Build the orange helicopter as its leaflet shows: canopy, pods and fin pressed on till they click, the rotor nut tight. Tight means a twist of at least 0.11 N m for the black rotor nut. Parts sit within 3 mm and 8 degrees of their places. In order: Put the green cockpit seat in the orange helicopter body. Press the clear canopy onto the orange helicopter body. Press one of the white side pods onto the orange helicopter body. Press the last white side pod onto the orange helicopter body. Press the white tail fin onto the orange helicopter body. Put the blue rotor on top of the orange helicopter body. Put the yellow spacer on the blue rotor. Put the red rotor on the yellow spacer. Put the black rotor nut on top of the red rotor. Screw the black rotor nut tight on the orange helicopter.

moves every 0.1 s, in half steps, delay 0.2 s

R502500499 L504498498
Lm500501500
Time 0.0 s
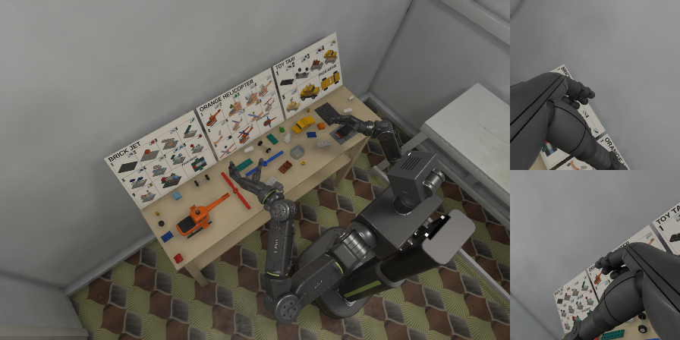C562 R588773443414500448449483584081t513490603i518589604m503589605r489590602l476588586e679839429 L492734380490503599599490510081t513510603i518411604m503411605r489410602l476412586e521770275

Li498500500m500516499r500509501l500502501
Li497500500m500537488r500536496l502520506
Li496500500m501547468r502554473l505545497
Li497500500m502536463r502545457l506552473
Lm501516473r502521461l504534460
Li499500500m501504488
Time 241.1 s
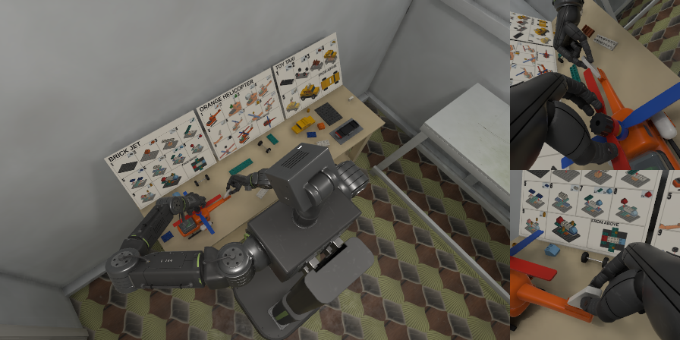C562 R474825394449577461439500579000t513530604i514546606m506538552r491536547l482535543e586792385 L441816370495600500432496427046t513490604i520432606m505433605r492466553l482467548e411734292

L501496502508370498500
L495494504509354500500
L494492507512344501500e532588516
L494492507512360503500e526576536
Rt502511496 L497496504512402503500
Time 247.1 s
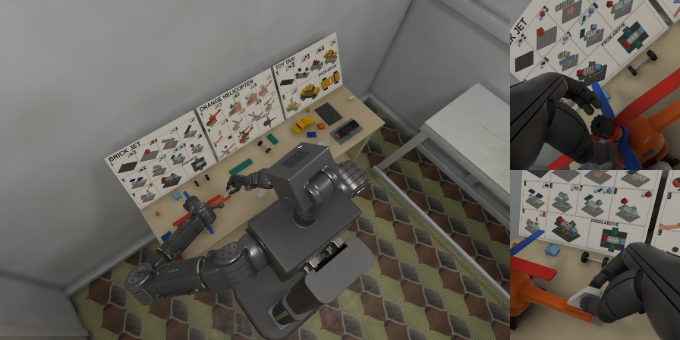C562 R474825394449577461439500579000t513529604i514546605m506538552r491536547l482535543e586792384 L442816370497600502561503421044t513489605i520433605m506433605r492466555l482467550e419755287

Lt500496500i500505500m500505500
L502498499t500496500i500505500m500505500
Lt500496500i500505500m500505500
Lt500496500i500505500m500505500
Lt500496500i500505500m500505500
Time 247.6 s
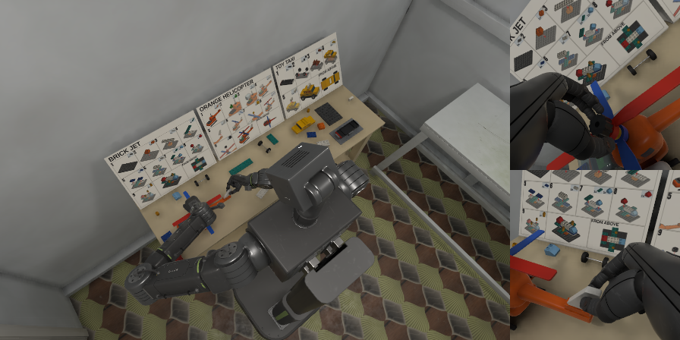C562 R474825394449577461439500579000t513529604i514546605m506538552r491536547l482535543e586792384 L442816370497600502561503421029t513483605i520441605m506441605r492466555l482467550e419756287

Lt500495500i500505500m500505500
Lt500495500i501500500m500499500
Lt500495499i500502499m499502499
Lt501487496i499506498m499506497r500500498l500500498
Lt502480493i498511497m499511496
L502498499498506501500t502479493i498511497m500511496r500500497l501500498
L502498499498546501500t502479493i498511497m500512496l501500498
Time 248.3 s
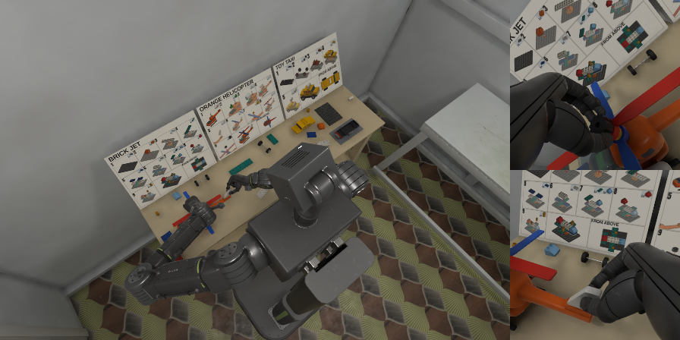C562 R474825394449577461439500579000t513529604i514546605m506538552r491536547l482535543e586792384 L442816370497600502561503421020t513478605i520446605m505445605r492466555l482467550e419756287

L504500498496592502500t501485496i499508498m500508497r500500498
L505500496495628503500i499507498r500500498l500500498
L505500496495644503500t500482494i499508497m500509496r499500498l500500498e469414486
L503498496498638501500t501480493i499509497m500510496r499500498
L500498500500626500500t501478492i498510497m500511496r500500498l500499498e470410543
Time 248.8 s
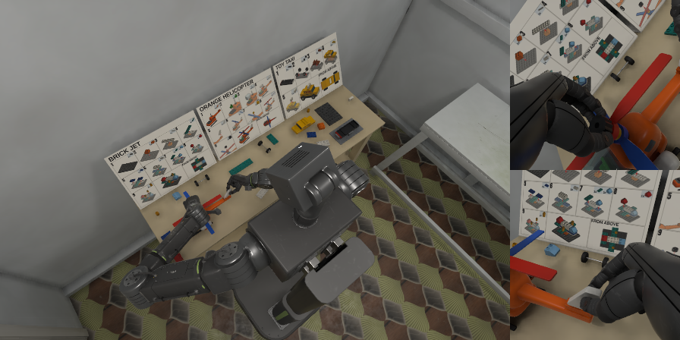C562 R474825394449577461439500579000t513529604i514546605m506538552r491536547l482535543e586792384 L442816370497600500529501404018t513477604i520447605m505446605r492466552l483467546e417750284

L496498502502612499500i498509497r500499498
L495498503500606500500r500499498
L495498503501604502500i499508497l500499499
L496498502498610501500
L500498500497624499500
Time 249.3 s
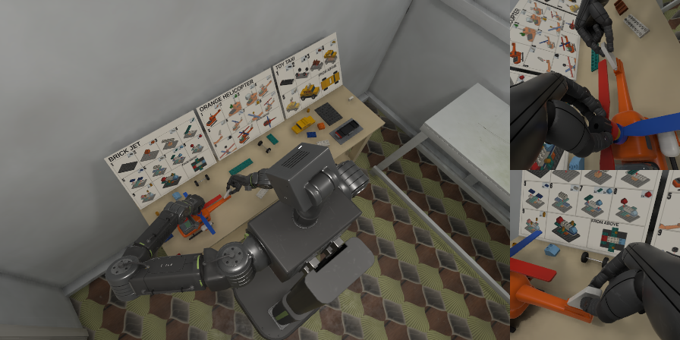C562 R474825394449577461439500579000t513529604i514546605m506538552r491536547l482535543e586792385 L442816370496600500448498415018t513477604i520448605m505446605r492465549l482466544e411735290

L504496500496630497500t500485496i499507498m499508497r500499499
L504494500498600496500t500496499i499502499m500503499r500499500
L506494499499560498500t500501500i500499500m500499500r500500501
L506494499t500501500i500498500r500501500
L505492497500500500500t499501500i500498500m500498500r500501500
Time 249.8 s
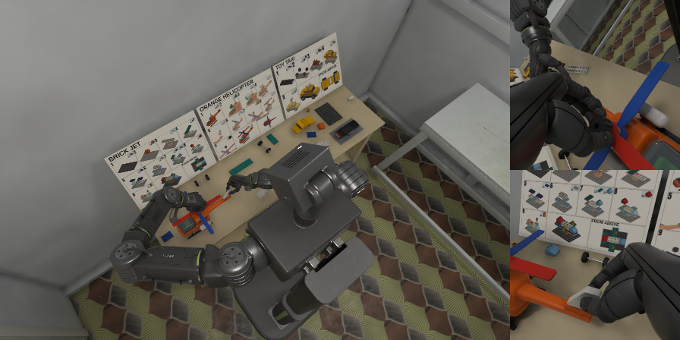C562 R473825394449577461439500579000t513529604i514546605m506538552r491536547l482535543e586792384 L442816370496600502403497475018t514478604i520448605m505446605r492465548l482466543e412737301

L504494498500454500500t499501500i500497500m500497500e495490471
Rt502511496 L503496501502408499500t499505499i500493500m500494500r500500501l500500501
L500498500504384498500t499511499i500487500m500489500r500501503l500501503
L502498499505378497500t499510500i500488500m500490500r500501503e494470441
L504496498507384497500t499506500m500493500r500500505l500501505e499486447
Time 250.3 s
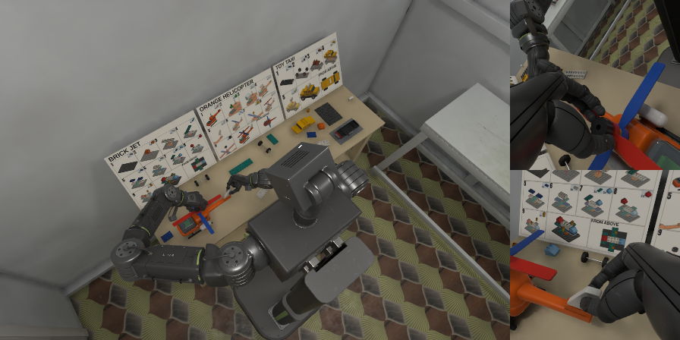C562 R474825394449577461439500579000t513529604i514546605m506538552r491536547l482535543e586792384 L442816370496600501406497467026t514481604i520443605m505442605r492466548l482466543e412736300

L509496500506388495500r500500504e508520437
L510494502508390494500e518556432
L505496502507380497500r500500502e527578436
L499496503508366498500l501500501
L494494505510352502500
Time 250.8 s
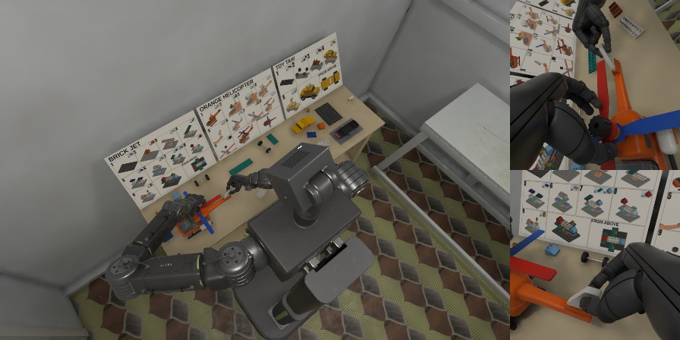C562 R474825394449577461439500579000t513529604i514546605m506538552r491536547l482535543e586792385 L442816370497600499455498411046t513490604i520432605m505432605r492466554l482467549e412737288

L494492507512342501500e531588519
L494494505512364503500e526574536
L497498504511408504500
L498500501506450504500
hold
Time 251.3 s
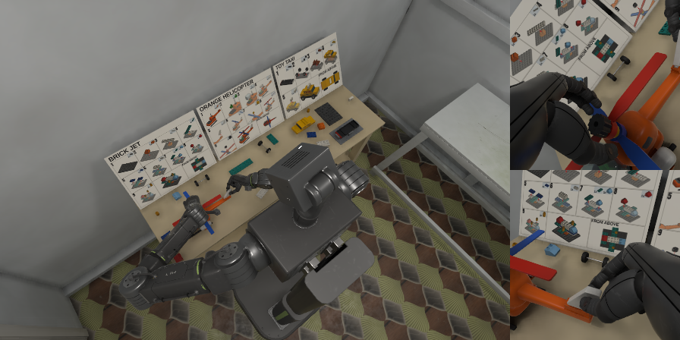C562 R474825394449577461439500579000t513529604i514546605m506538552r491536547l482535543e586792384 L442816370498600499543500410047t512490604i520432605m505432605r492466555l482467550e417752285

hold
hold
L502500499500500500500t500494500i500505500m500505500
hold
Li500505500m500505500
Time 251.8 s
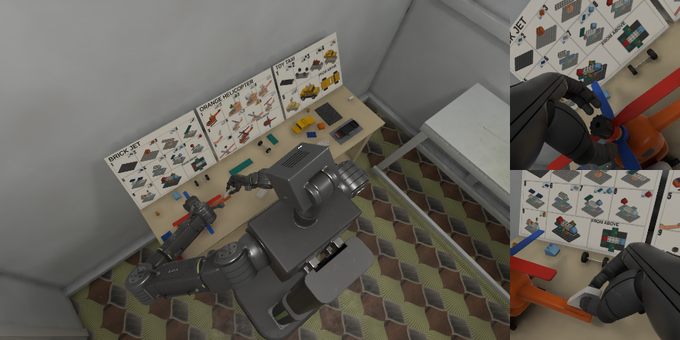C562 R474825394449577461439500579000t513529604i514546605m506538552r491536547l482535543e586792384 L442816370497600502562503421047t512490604i520432605m505432605r492466555l482467550e419756287

Lt500496500i500504500m500505500
Lt500497500i500504500m500505500
Lt500497500i500504500m500505500
Lt500496500i500504500m500505500
Li500504500m500505500
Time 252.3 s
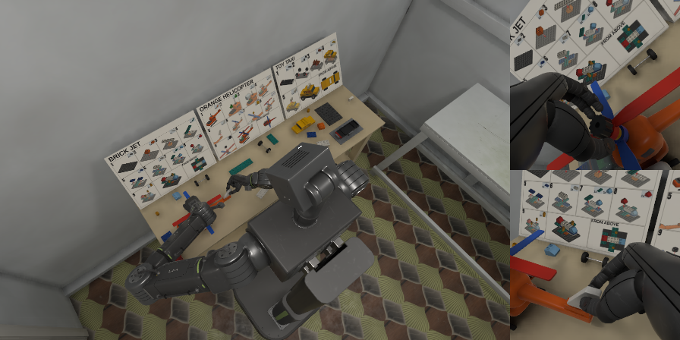C562 R474825394449577461439500579000t513529604i514546605m506538552r491536547l482535543e586792384 L442816370497600502561503421032t513484604i520439605m505439605r492466555l482467550e419756287

Lt500496500i500504500m500505500
Lt500497500i500504500m500505500
Lt500496500i500504500m500500499
Lt500501500i500504500m500499499
L504500498500526500500i500504500
